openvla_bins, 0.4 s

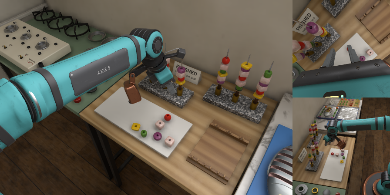R 85 -39 822, 39 53 75, 35 67 -65, 40. Camera 737, -6 -68 -73

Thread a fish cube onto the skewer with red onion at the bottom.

125 197 105 135 206 211 87
